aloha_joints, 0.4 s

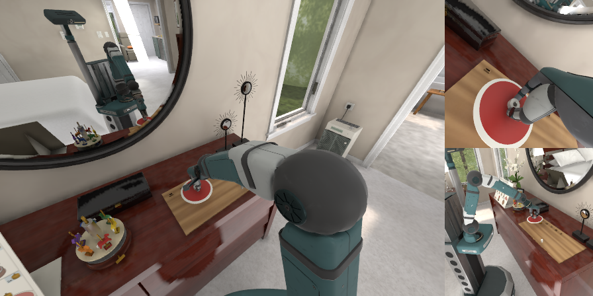R joints -32 13 116 13 -1, 498 290 108, 0 0 -100, 84 54 0, 9, tips 15 30 124, 15 63 125, 7 44 69. Torso joints 489. Base. Camera 27 173 675, 80 0 -60, 0 -100 0
[-0.557, 0.232, 2.032, 0.229, -0.010, 0.09, 0.015, 0.030, 0.124, 0.015, 0.063, 0.125, 0.007, 0.044, 0.069, 0.489, 0.000, 0.000, 0.000]

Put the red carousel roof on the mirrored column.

[-0.779, 0.193, 1.902, 0.401, 0.000, 0.00, 0.017, 0.046, 0.119, 0.018, 0.047, 0.120, 0.007, 0.044, 0.066, 0.489, 0.000, 0.000, 0.000]
